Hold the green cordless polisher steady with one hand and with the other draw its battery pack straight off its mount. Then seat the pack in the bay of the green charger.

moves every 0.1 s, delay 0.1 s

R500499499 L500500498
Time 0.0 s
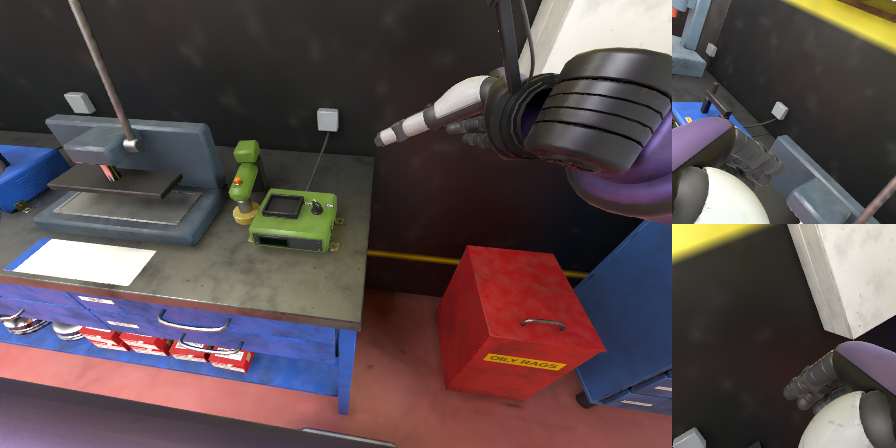C544 R541559387445553564575497566168t526482716i537682718m507683719r478684713l451681680e663568309 L347557357557547568578496438168t526518716i537318718m507317719r478316713l451319680e313629229

hold
Li502500500m501500500r500518502l500504502
Li503500500m502500500r501572489l503539511
R500499498 Li504500500m503500500r503602448l510593492
Lm503500500r504583408l513603443
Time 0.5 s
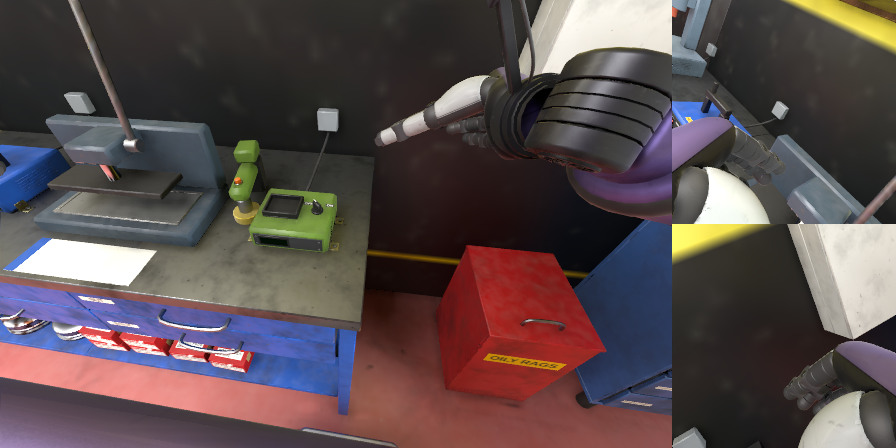C544 R541559387445553564575498566168t526482716i537682718m507683719r478684713l451681680e663568309 L347558357557547567578495438168t526519716i540318718m509317719r479395695l455371690e313629229

Lr503535422l508562421
Lr501505461l502514441
Ll500499479
Lr501500497l502500496
Ri499500500m500497500 Ll501500497
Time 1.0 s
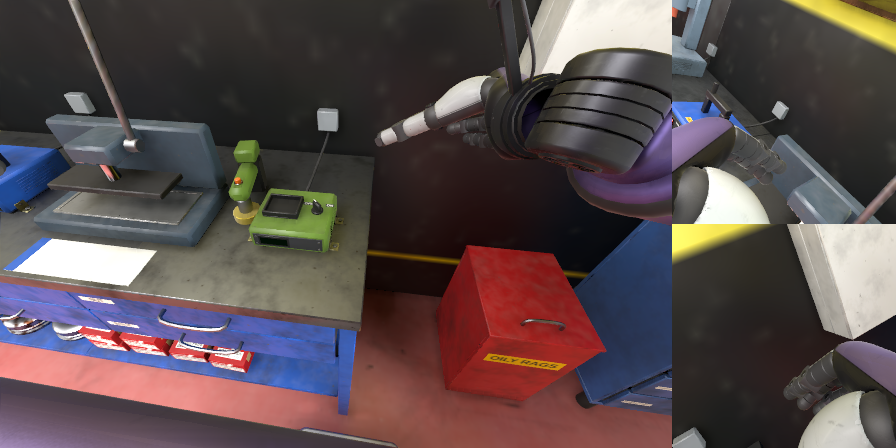C544 R541559387445553564575498566168t526482716i537682718m507683719r478684713l451681680e663568309 L347558357557547567578495438168t526519716i541318718m511317719r483430617l463433609e313629229

Ri496500500m500466497r500482502l500496502 Ll501500497
Ri493500499m501423474r501428488l503461511 Ll500499497
Ri492500499m503408433r503398448l510407492
Ri494501499m503437427r504417408l513397443 Ll500499498
Rm503476451r503465423l508438421
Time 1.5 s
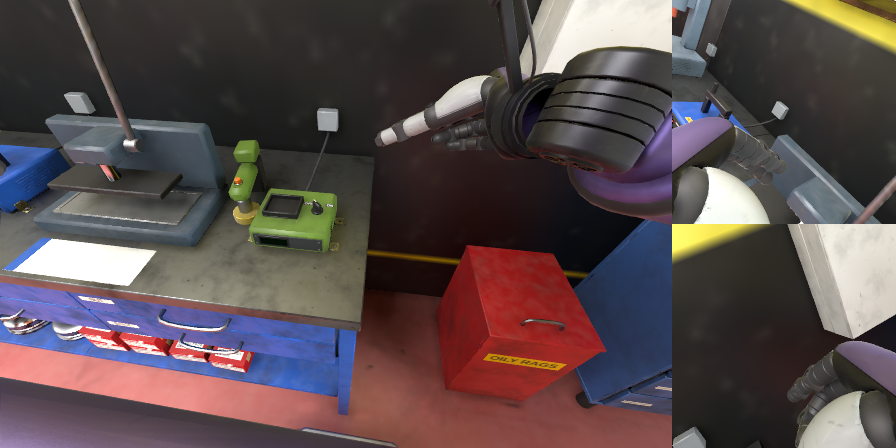C544 R541559387445553564575498566124t526481716i528682717m510581655r481575656l460582666e663568309 L347557357557547568578496438168t526519716i541318718m511317719r483430615l463432605e313629229

Ri499500500m501494482r501495462l502486441
Rm501499489l500501479
Rm500500492r501500497l502500496
Rt500502501i500491502l501501495 Lt500498501i500505501m500502500
R495499501500499499500t500511501i500482502 L503497499501502502500t500490502i500514501m500511500
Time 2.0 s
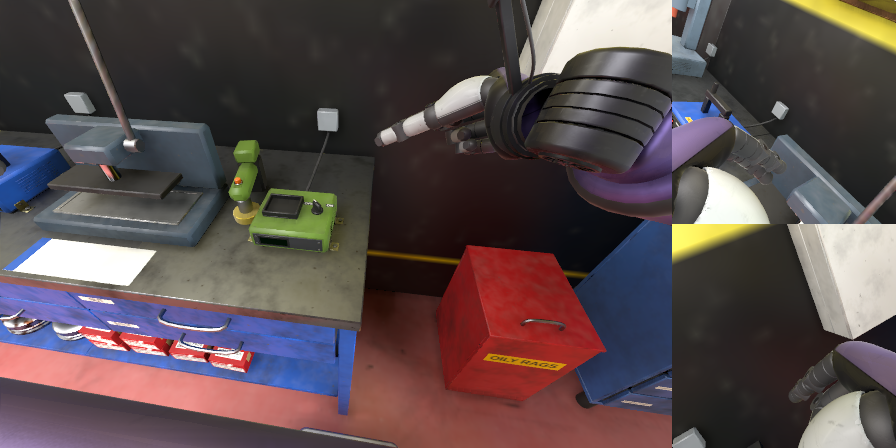C544 R541559387445553564575498566120t526481716i527680718m511576630r483570616l463567608e663568309 L347557357557547568578496438168t526519716i541320719m511317719r483430615l463432604e313629229

R490500504500498499500t500513501i500483501 L508496500502505504500t500489502i500514501m500512500
R481500509500496498500t500513501i500488500 L516496502503510509500t500487501i500511500m500512500
R473501514499494498500i500488500e489502508 L525495504504515513500t500490500i500510500m500512500
R465500518499492497500i500487500e485500511 L534494506506519517500t500491499i500510499m500512500
R461500521499490496500t500504498i500487500e483501512 L539494506508522519500t500491499i500510500m500512500
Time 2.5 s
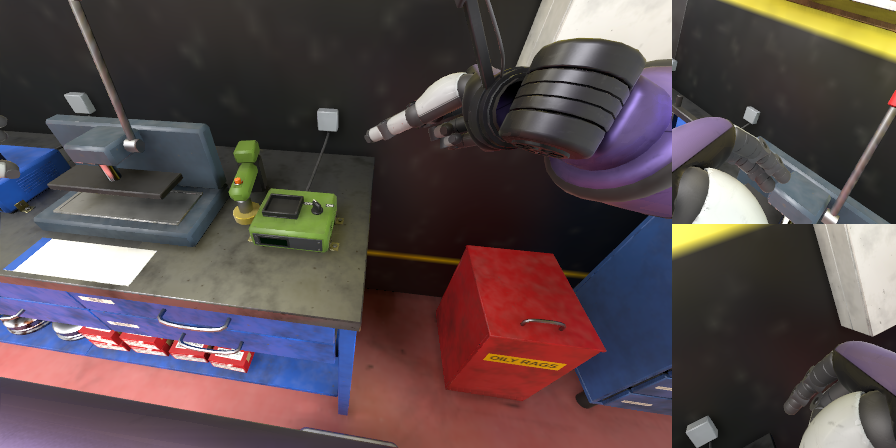C544 R530560394442557558569496573091t527498718i527653719m511576630r483570616l463568604e657567314 L359556359560556557561514422133t527499718i541342720m511338719r483430615l463432604e311627232

R458501522498490496500t500510500i500494500e480502514 L543495507509523521500t500490500i500511500m500512500
R458501523499490497500t500512500i500495500e479502513 L543495507510522521500t500488500i500513500m500512500
R458501523499490497500t500512500e478502513 L544496508511521521500t500488500i500511500m500512500
R458503522499490497500t500511500e476503513 L544497507511521521500t500490500i500505500m500512500
R458502522500490498500t500501500i500497500e476503512 L544500508512520520500t500490500i500505500m500505500
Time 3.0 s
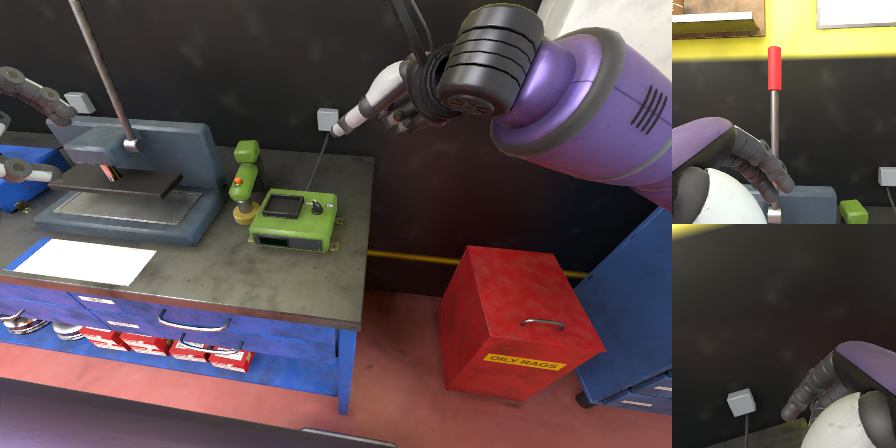C544 R507563406438565543553495585070t527514718i527644719m511576630r483570616l463568604e643563323 L382556363553574542511542410098t527482718i541358719m511358719r483430615l463432604e302614240

R457503522500490498500t500509500i500488500m500500497r500501497l500501497e474503512 L544502510513520520500t499500500i500501500
R458504522500490498500t500504500i499500500m501500500r500501500l501500500e472502512 L544504510514520520500t500491499i500507499m500505499r500499498l501499498
R458504523500490498500m500500501e473503511 L544506511515519520500t500496500i500502500m500502500r500499500l501500500
R459505523500491498500i500507500l500500502e470503511 L543511513516518519500t501489500i500505500m500505500r500500499l500500499
R458506522500491498500e468503511 L543514514516518519500t500501500i500498500m500499500r499500501l500500501
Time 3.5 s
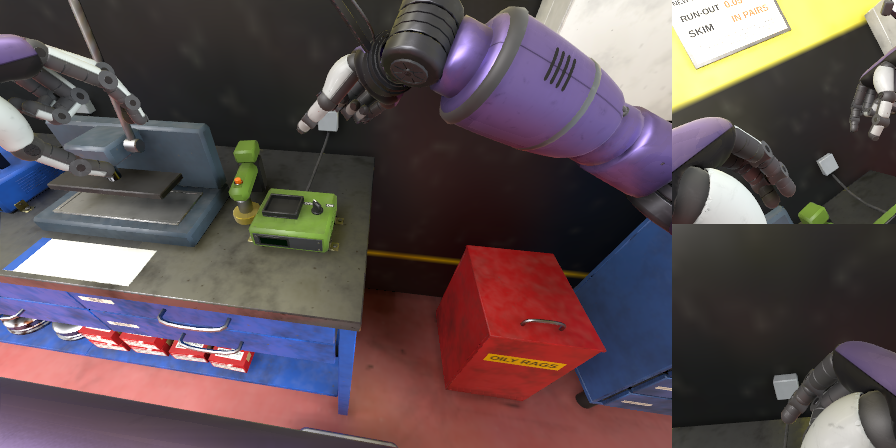C544 R484567418436572527534496594064t527520718i526643719m511576630r483571616l463568604e627559330 L404560370534584542458553427082t527472718i541364719m511363719r483429615l463432604e293593251

R459507520501491498500e467503510 L540518516516518519500m500499500
R461507520501492498500e467504509 L537522517516517518500r500500501
R465506518501493499500e470504507 L532524517515515514500
R470508515501494499500 L525524516513513511500
R473507513502495499500 L521524516512511509500
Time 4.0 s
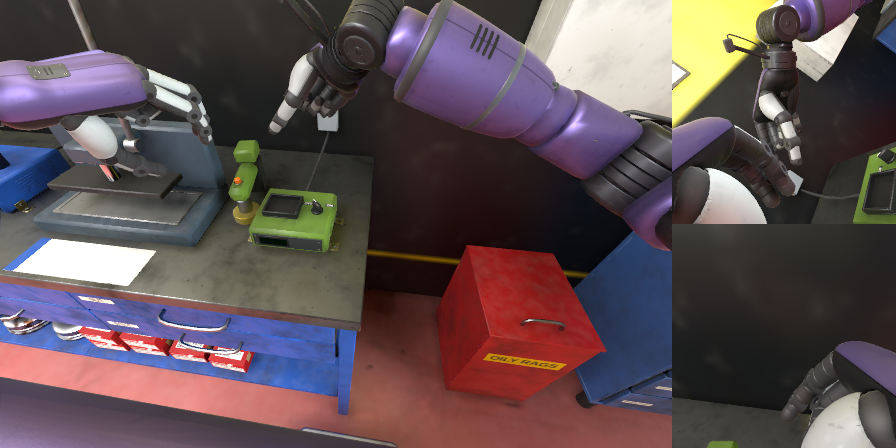C544 R464572428437577512517498599064t527519718i526644719m511576630r483571616l462568605e610556335 L422572381516583553421543456086t527474717i541362719m511362719r483430615l463432604e288562261

R473508512502496499500 L518526516511511509500
R473509513501496499500 L515529518511510509500
R472511513501495499500 L513531520510509508500
R471513512501494498500e469502502 L511533520510509508500
R472515512501494498500e469492502 L510534520509509508500e519444534
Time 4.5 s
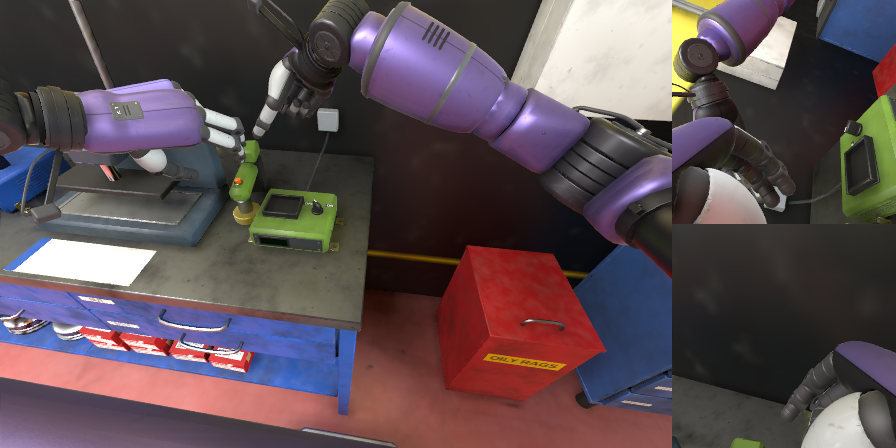C544 R450579434440580501503500600064t527519718i526644719m511576630r483571616l462568605e594555337 L430588393508576564407530477086t526474717i541362719m511362719r483430615l463432604e291534270

R477512510501496499500e474488501 L506529516507507506500e519456533
R484508506502499500500e483492500 L503521510505505503500
R493502502503501500500e490498500 L501511504503503501500
R498499499e494503500
hold
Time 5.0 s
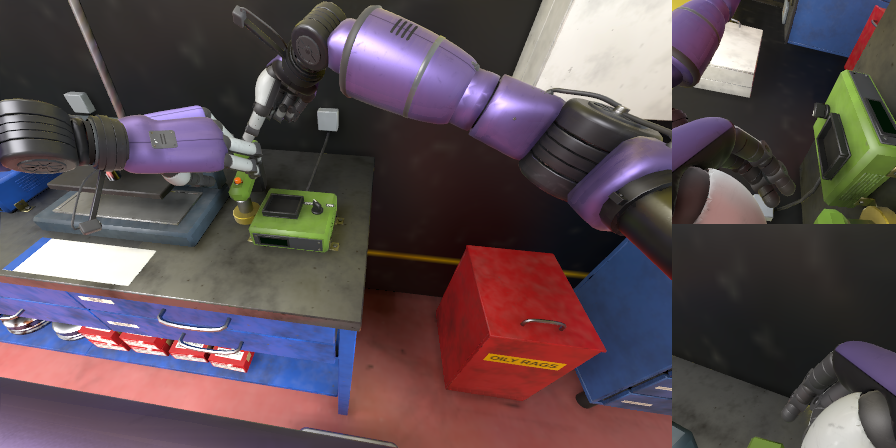C544 R442583438442581498497500600064t527519718i527644719m511576630r483571616l462568605e587549337 L432598399507572569404523486086t526474717i541362719m511362719r483430615l463432604e295525278

hold
hold
hold
hold
R500498497 L497497498
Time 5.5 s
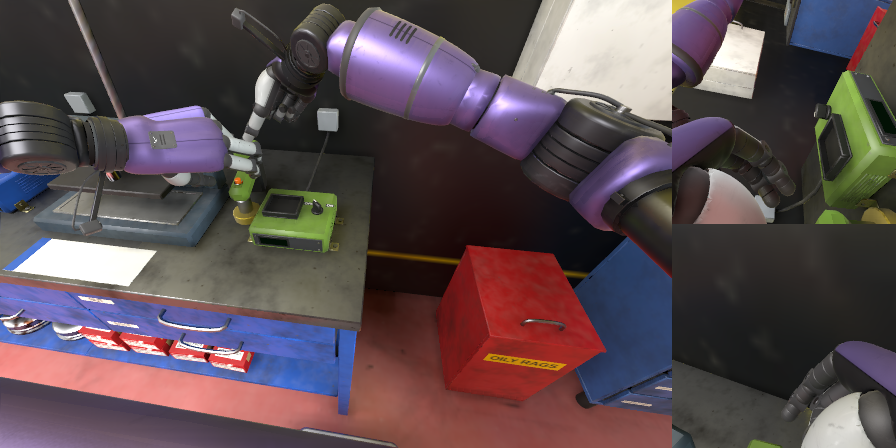C544 R442584438442581499498499600064t527519718i526644719m511576630r483571616l462568605e587549337 L432598399508572569404524486086t526474717i541362719m511362719r483430615l463432604e295525278

L496497497
R499498497
hold
hold
R499502499e492504500 L498501502
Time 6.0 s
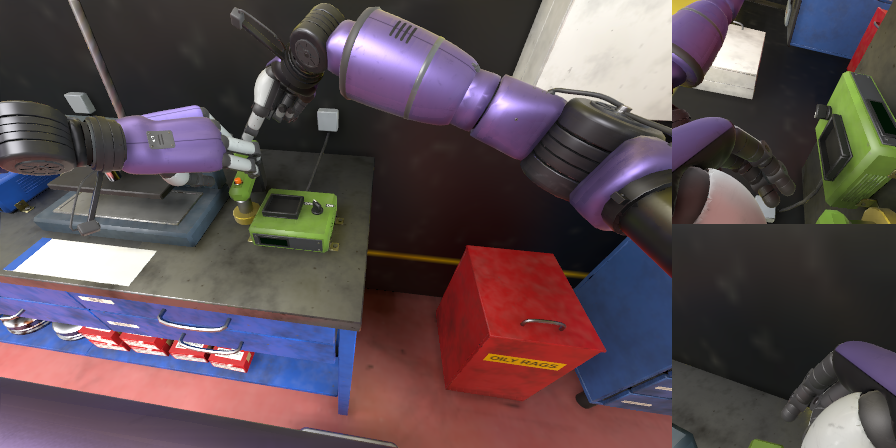C544 R442583438442581499498499600064t527519718i526644719m511576630r483571616l462568605e587549337 L432598399508572569404524486086t526474717i541362719m511362719r483430615l463432604e295526277

R497506500e491501500 L499505505
R494512502e489498500 L499511510
R492518504t500505500i500496500e486497500 L500515513t500495500i500504500m500504500
R491519504t500506500i500495500e484497500 L500517515501501499500m500505500
R492517502i500495500e485498500 L500516514t500495500i500504500m500505500
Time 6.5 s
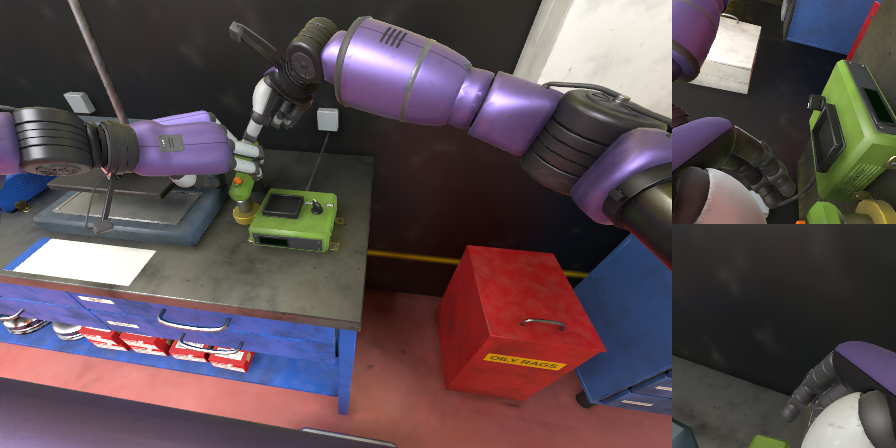C544 R438591439441581498497500600059t527523718i527641719m511576630r483571616l462568605e585545337 L432604405507573568404523485080t527471717i541365719m511366719r483430615l463432604e297525284

R493515500i500497500l501500499e485503500 L499515512t500498500i500501500m500501500
R494513499t500512499i501488499m500500496r499500496l501500497e486509500 L499513510t500489499i500505500m500504499r500499497l501500497
R493511498t500503500i500496500m500500499r499500499l501500499 L499511509t500498500i500501500m500501500r499500500l501500500
R493512498t500511499i500489499m500500496r500500497l500500497 L499511506t500491499i500505500m500506499r500500497l500500497
R494509498t499499500i499500500m500500502r500500502l500500502 L499508505t500499501m500504501r500500502l500500502
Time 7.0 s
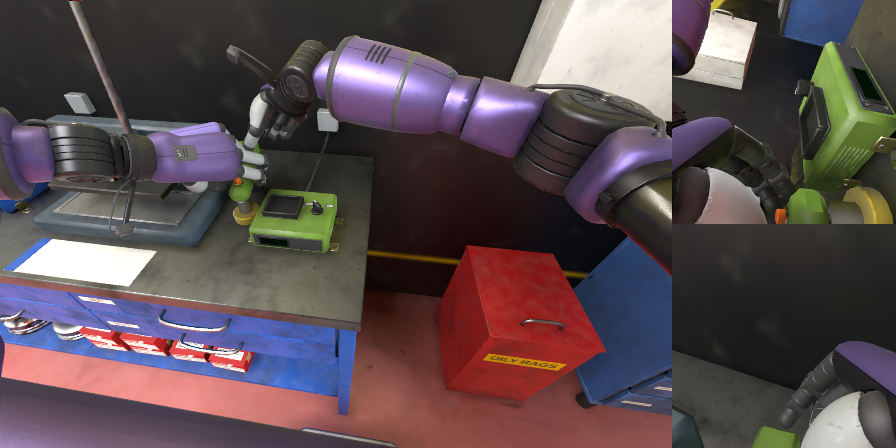C544 R435599440441581499498500600046t527532717i527632719m511576628r483570614l463569603e581546337 L433612412508572569404523486068t527464717i541369719m511370719r483430614l463432603e299529290

R497505498t500508499i501491499m500500499r500500499l500500499 L498504503
Rt500498501i500502501m500500503r500500502l501500502 L499500500t499499501i501504501m500503501
R500500498 Lm500504500
Li500505500
Rt499508500 Lt501492499i499504499m500505499r500500498l501500498
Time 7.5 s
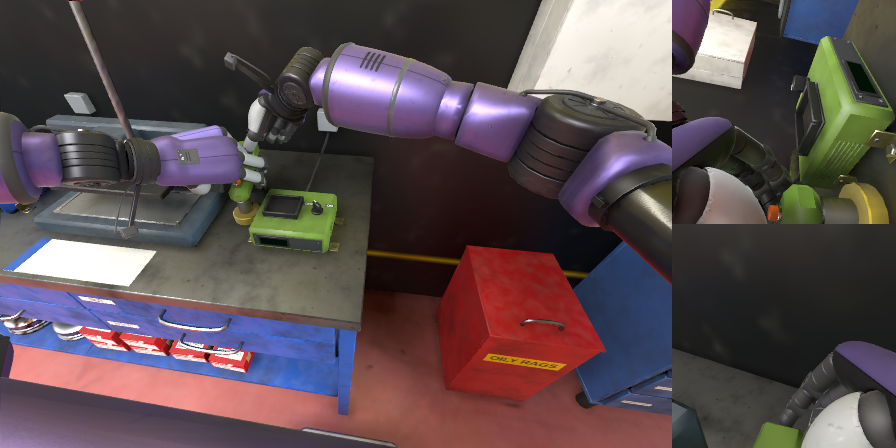C544 R434601440442581499498499600047t527531718i527633720m511576630r483570615l463568604e580547337 L433614413508572569404524486058t526460718i542375720m511376719r483429616l463432605e299531291

Rt500511500i500499500 Lt502481496i499508498m500509497r500500495l501499495
Rt500505499 Lt502470492i499513497m500515495r500500495
Rt501513497i501489498m500500498r500500498l500500499 Lt503467491i499513497m499518494r500500495l501499496
Rt502526494i502475495m500500495r500500495l500500496 Lt503467491i499513497m499521493r500499495l501499496
Rt504539490i504463491m500499494r500500495l501501495 Lm499522493r500499495l501499496
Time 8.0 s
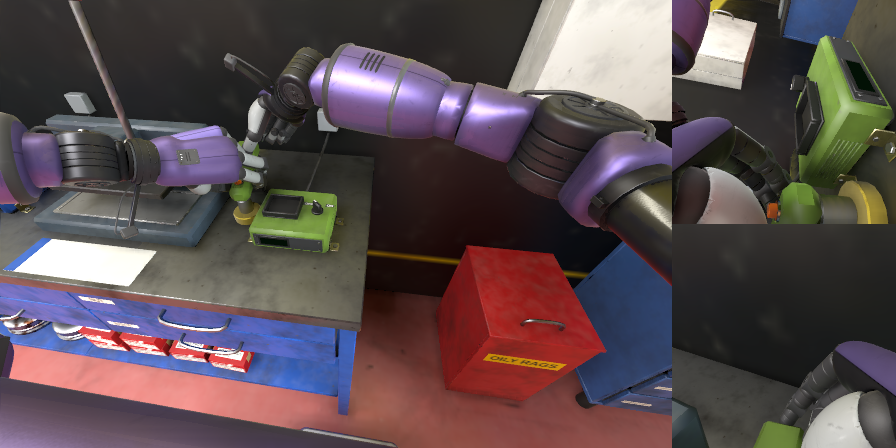C544 R434601440442581499498500600041t526537718i527631719m511576627r483570613l463569602e580547337 L433614413509572569404524487048t527453717i541382718m511376719r483429608l463430598e299530290

Rt504540490m500500494r500500495l502501496 Lr499499495l500499496
Ri504464491m500500494r500501495l501501496 Lr499499495l500499496
Rm500500495r500501495l501501496
Rm500500495r500501495l500501496 Li498512497r500499496l500499496
Rm500500495r499501495l500501496
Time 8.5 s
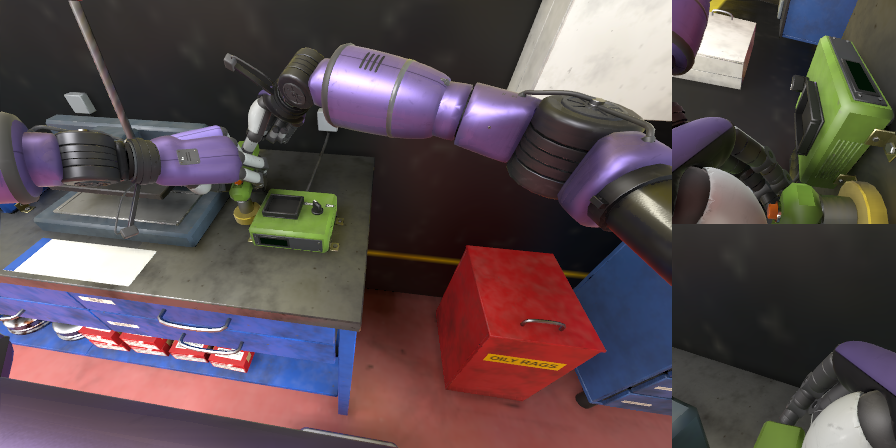C544 R434601440442581499498500600039t526537718i526630719m511576618r483571605l463571595e580547337 L433614413508572569404524487048t527454717i541383718m511377719r483428601l462428592e299530291

Rm500500495r499501495l500501496 Lr500498497l500499497
Rm501501495r499501496l500501496 L499500498
R501497499r500502497l500501497 L499502498r499497498
R501496499m500502497r500502498l500502498 L499503498
R500494499 L498504498
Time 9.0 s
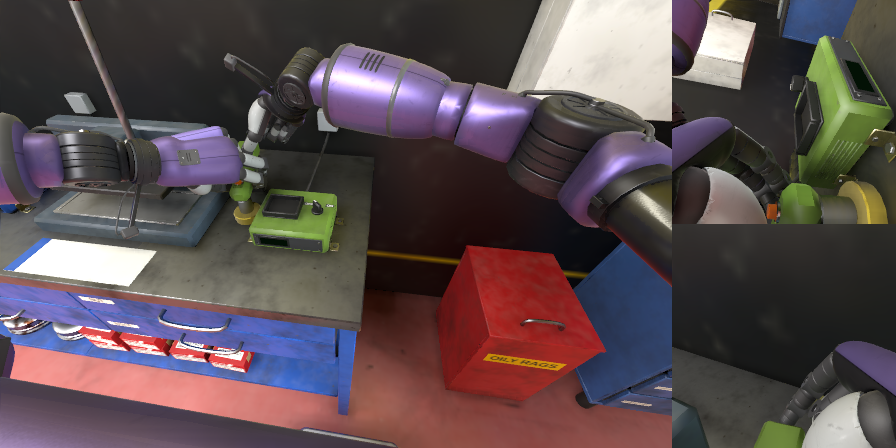C544 R434601440442581499498500600040t526537718i526631719m512577611r483573599l462573589e580547337 L433614413508572569404524487048t526454717i540383718m511377719r482425598l461427589e299531291

R500491499r499503499
R501488499
R501484498
R501487498
R499487498
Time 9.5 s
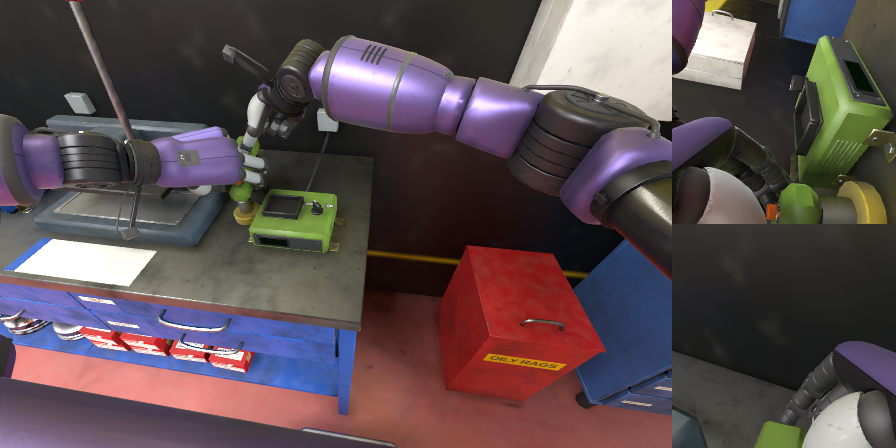C544 R434596440442581500498499600040t525538718i526631719m511578610r482575598l461574589e580545337 L433614413508571569404524487047t526453717i540383718m511377719r482425598l461427589e299531291

R499485498
R500484498e492499499 L498502499
R500486498e492499499 L499500499t503475494i499509498m500516495
R500490498e491503500 L498499499t501492498i500503499m500506498
R500492498e491504500 L498498499t500501500i500499500m500499500l500500501
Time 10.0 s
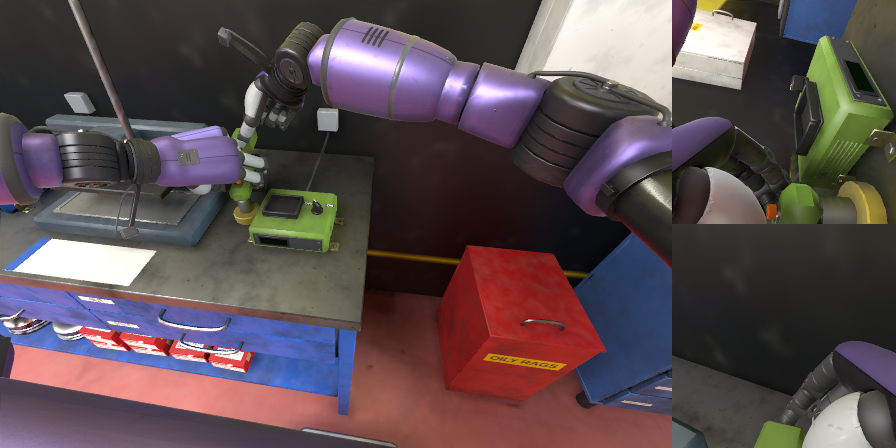C544 R434590440442581499498500600040t525538718i526631719m511578610r482575598l461574589e580541336 L433614413509572569404524487048t526454717i540382718m511376719r482425598l461427589e299530290

Lt500502500i500498500m500498500l500500501
L499498498t500503500i500497500m500497500l501500500
Lt500504500i500496500m500497500l501500500
L499498499t500514501i500487501m500489500r501504505l501503506
Lt500518501i500482501m500486500r500504511l501502505
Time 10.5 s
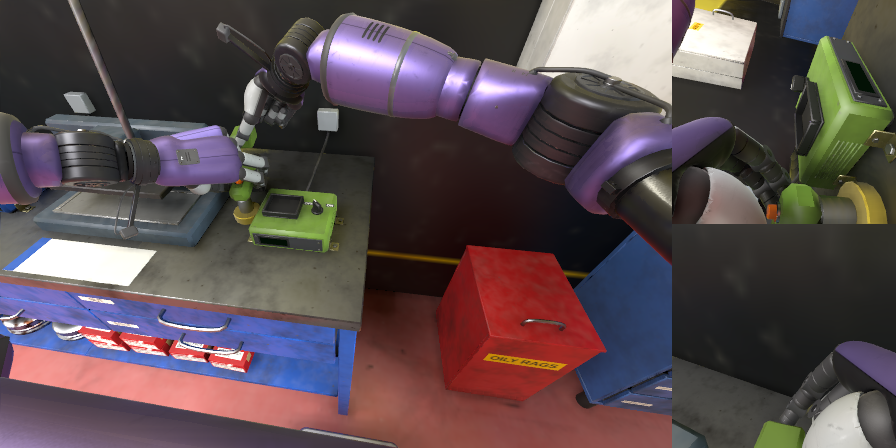C544 R434589440442581499498500600040t525538718i526631719m511578610r482575598l461574589e580541336 L433614413508572569404524487063t526461717i541375719m511369720r482426599l461428591e299531290

Li501486501m500490500r500504511l502503510
Lt501507500r500501504l501501506
L499498498r500500504l500500505
Li500499500r500500504l501500503
Ll501500503
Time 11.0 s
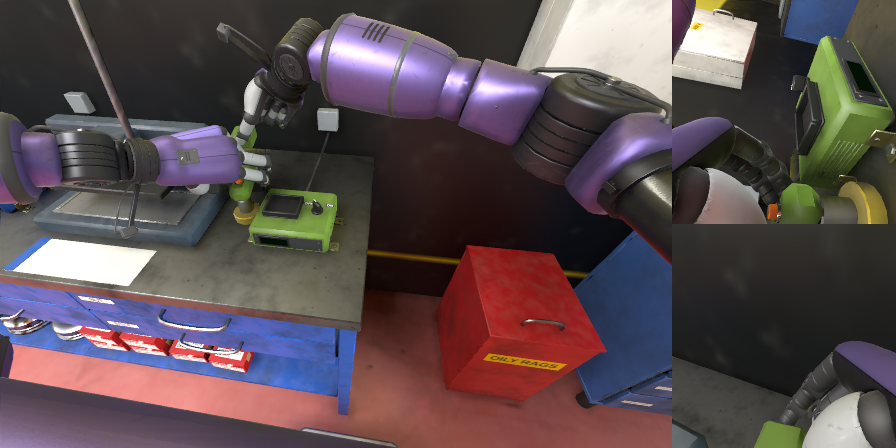C544 R434589440442581499498500600040t525538718i526631719m511578610r482575598l461574589e580541336 L433614413509572569404524487089t526476718i542361720m511360720r483430612l462430601e299530290

Lr500500504
Ll501501502
R501498497500499500500 L499496498
R503497495500497500500 L499493495
R506496491500493500500 L499488491
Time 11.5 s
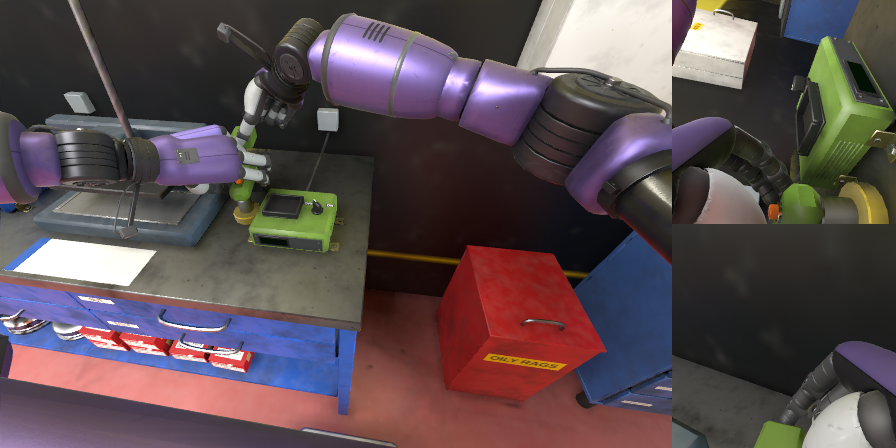C544 R434589439442581498496500600040t525538718i526631719m511578610r482575598l461574589e580541336 L433613412509572569404525487090t526476718i541360719m511360720r483430615l463432604e299530289

R509495487500489501500e507511502 L499483487
R512496484500486501500e512508501 L496475483499498499500e501487496
R513497482500484501500e511512501 L493468478497497498500e495497487
R515499481499482501500e508518501 L488464473495496496500e491513480
R513499482499481501500e503518501 L484459471494494493500e488525475
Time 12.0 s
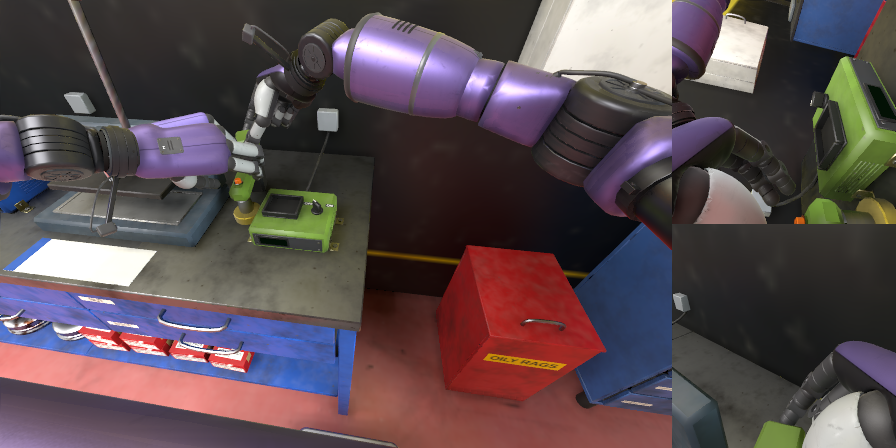C544 R440589431444581483470500595040t525538718i526631719m511578610r482575598l461574589e589543337 L430599402510573568406529484090t526476718i541360719m511359720r483430616l463432604e293535277

R513500483499482501500e498516501 L481457470492493491500e489529474
R512501482499482501500e493516501 L479455469491492490500
R512501481499482501500e488515502 L477457469491491489500
R513501482499482501500e484513502 L476461471490490489500
R513501481498482501500e480510501 L476467476490491489500
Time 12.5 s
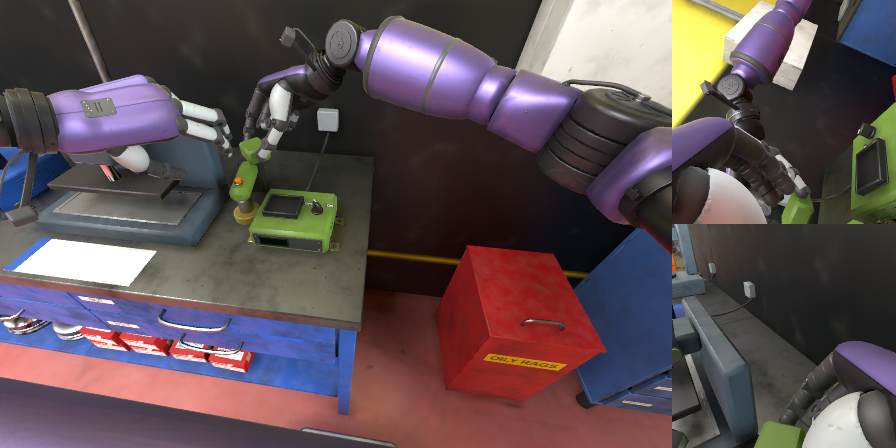C544 R447590421453581465440500580040t525538718i526631719m511578610r482575598l461574589e591546337 L420578386517578560417544466090t526476718i541360719m511359720r483430616l463432604e287563257

R512501481498481501500e474507501 L478473481491492490500e502516494
R511501481499481501500e468507500 L481480486492493492500e502510501
R510502480499481500500e462510500 L486487491494495495500e501499505
R511502480499482500500e456509499 L492492495496497498500e498487509
R512503479498481499500
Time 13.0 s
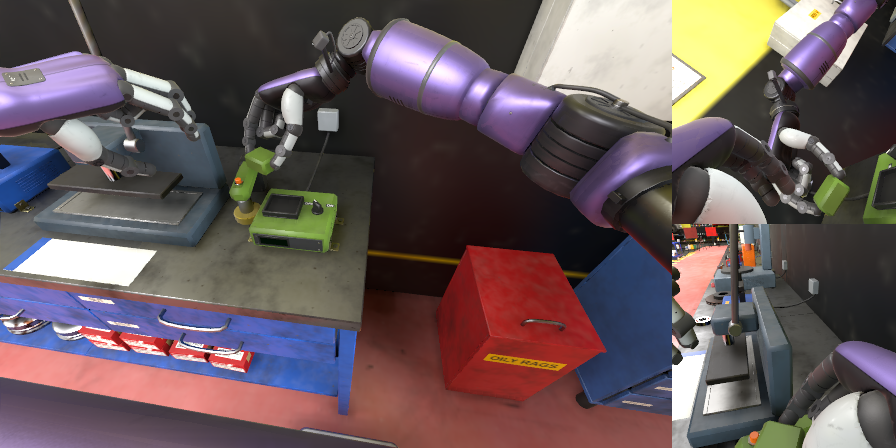C544 R454592410467580451416499555040t525538718i526631719m511578610r482575598l461574589e584548337 L412569379523582553428551453090t526476718i541360719m511359720r483430616l463432604e289578251

R512502478498481499500
R511502477499481499500
R511504475499482499500
R511507472499483499500
R508510469499485499500
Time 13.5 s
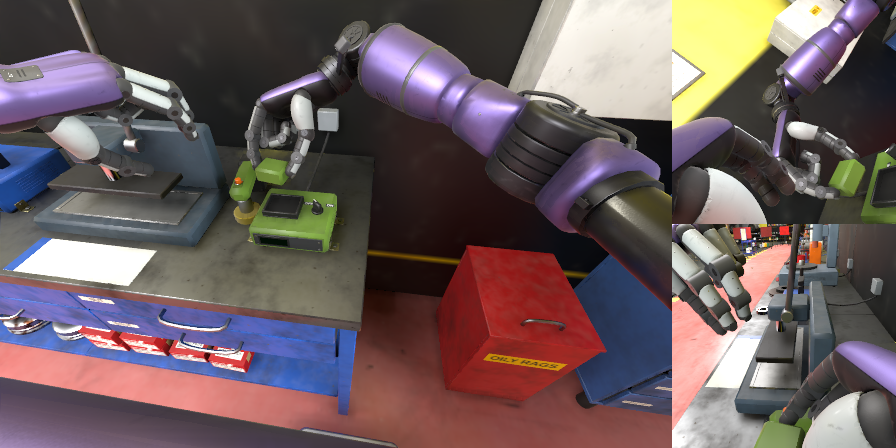C544 R462595402482580442404499528040t525538718i526631719m511578610r482575598l461574589e572550336 L412569379522582552428550452090t526476718i541360719m511359720r483430616l463432604e289577252

R505512470499487499500
R503512473499490498500
R501512478
R500512484500496499500
R502512493
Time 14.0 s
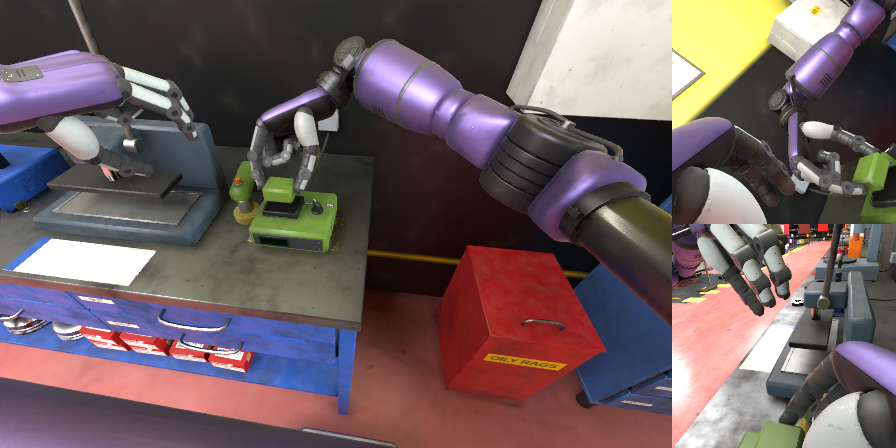C544 R465602393491580440401499515040t525538718i526631719m511578610r482575598l461574589e573555336 L412569379522582552428550452090t526476718i541360719m511359720r483430616l463432604e289577252

R503512498
R502511498e476503496
R500511497e475502496
R500508497e475502496
R500509496
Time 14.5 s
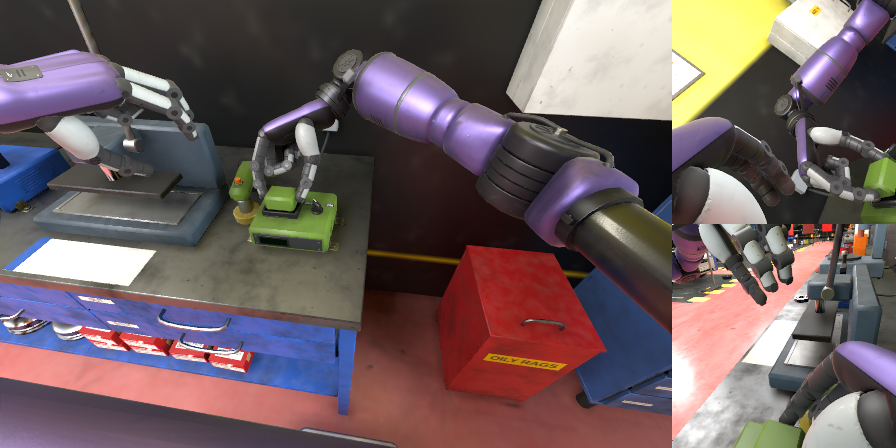C544 R465607393490579439401499515041t527537718i526630719m511578610r482575598l461574589e571557336 L412569379522582552428550452090t526476718i541360719m511359720r483430616l463432604e289577252

R500509495
R500509495
R500508494
L499498498
hold
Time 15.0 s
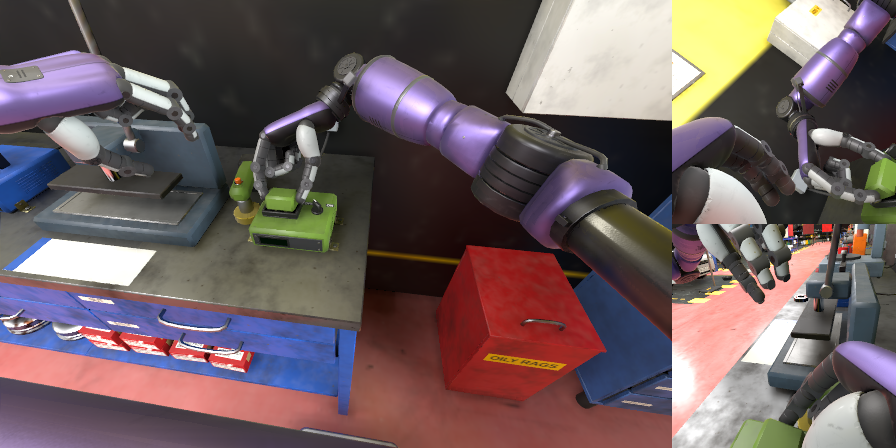C544 R465608394490578439401499515040t527538718i527630719m511578610r482575598l461574589e570557336 L412569379522582552428550452090t526476718i541360719m511359720r483430616l463432604e289577252

hold
R500502496502499499500
R501498497
R501497498504499499500
R501497498506500499500
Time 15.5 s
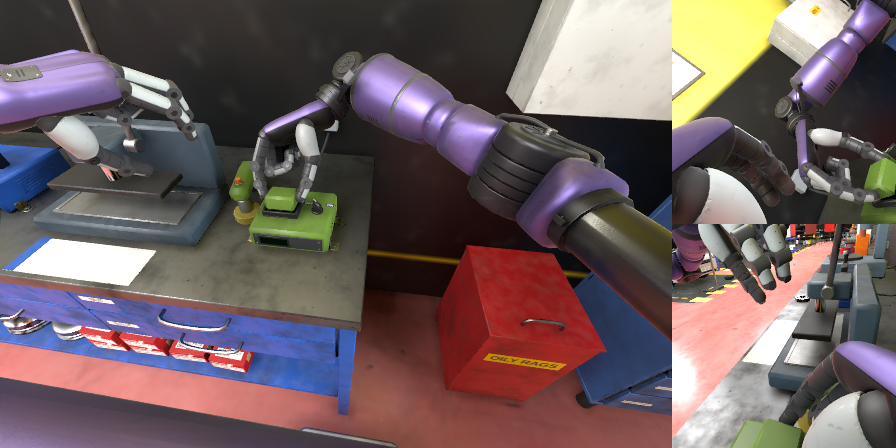C544 R466608394491580440401499513040t526538718i526631719m511578610r482575598l461574589e569556336 L412569379522582552428550452090t526476718i541360719m511359720r483430616l463432604e289577252

R501497497508500499500
R500497495510501499500
R500498495510501499500e515494501
R500499495509501500500e511493502
R500499496506500501500e505497499
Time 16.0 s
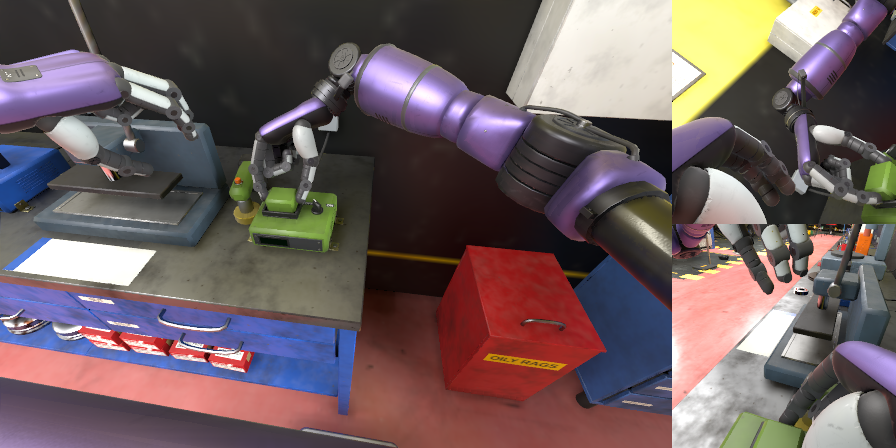C544 R465609394494588453401500513040t527538718i526630719m511578610r482575598l461574589e582553337 L412569379522582553428550452090t526476718i541360719m511359720r483430616l463432604e289577252

R500501497504500501500t502539490m500501500r500500499e499499499
R501502498
R501503498
hold
hold
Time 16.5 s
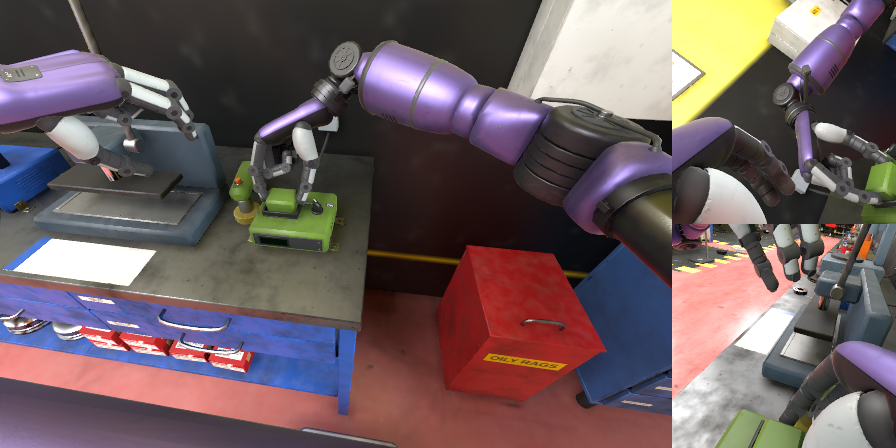C544 R465610394493590456401499513041t526538718i526631719m511579610r482575598l461574589e585551337 L412569379522582552428550452090t526476718i541360719m511359720r483430616l463432604e289577252

hold
R500501497t501529494i503472495
R500500498t500510499i501490499
R500499498t500499500i500501500l500500501
Rt500498500i500502500l500500501
Rt500497500i500503500l501500500
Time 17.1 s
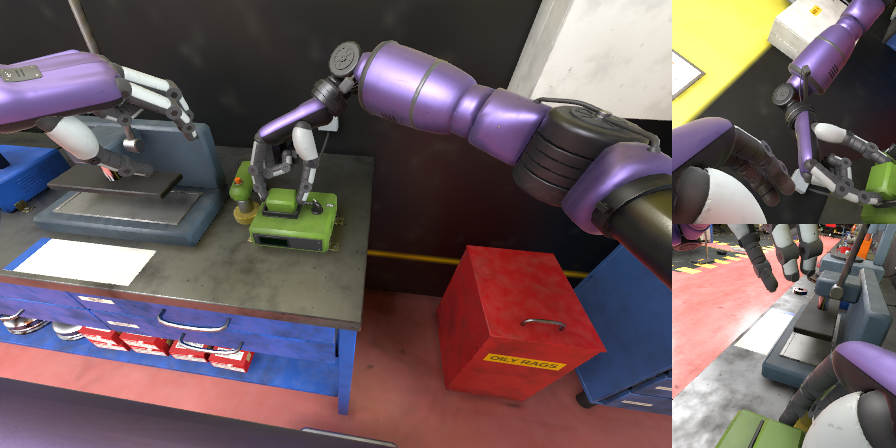C544 R465610394493589456401499513044t526536718i526632719m511579610r482575598l461574589e585551337 L412569379522582552428550452090t526476718i541360719m511359720r483430616l463432604e289577252

R501498498t500497500i500503500l501500500
R501496499t500485499i500513500m500498509r500497507l501497506
R501491501m500496513r500498506l500498506
R501481503t500491500i500506500m500497513r500497512l501498505
R501471506t500499500i500498500m500500510l502496506
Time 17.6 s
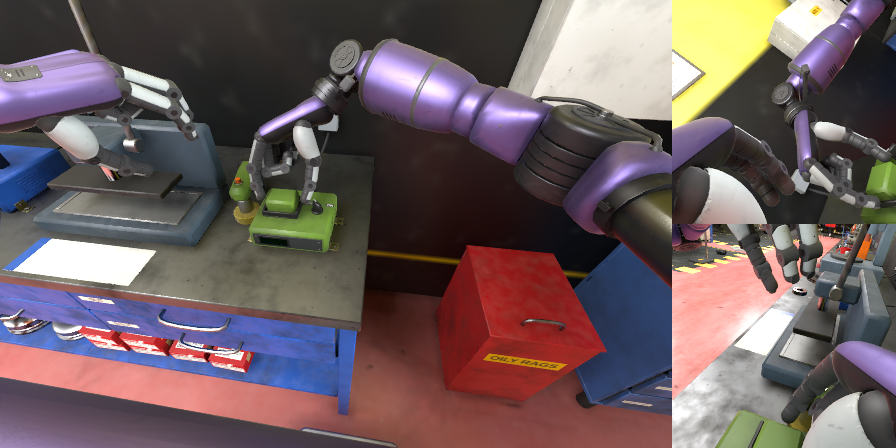C544 R465607394493590456401499513063t526521717i526646719m511576621r483573604l461571595e584550337 L412569379522582552428550452090t526476718i541360719m511359720r483430616l463432604e289577252

R501462509i500496500m500501507r500498508l502497506
R502456509r500500504l502498505e458476497
R502454509r500500503l501500503
R502456508r500500502l500500503
R502468505
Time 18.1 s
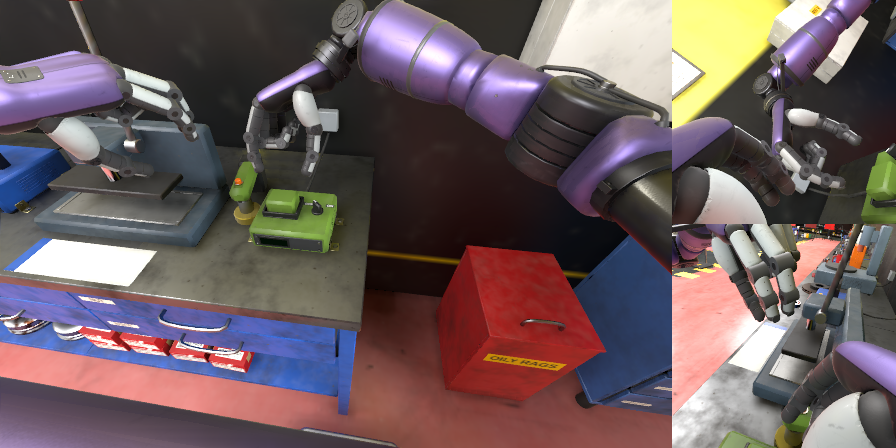C544 R466587401492589456401498513061t526521717i526642719m511576629r483571615l463568602e574538336 L412569379522582552428550452090t526476718i541360719m511359720r483430616l463432604e289577252

R501480501500499498500l500501502
R502492498m500500501
R501498495
hold
hold
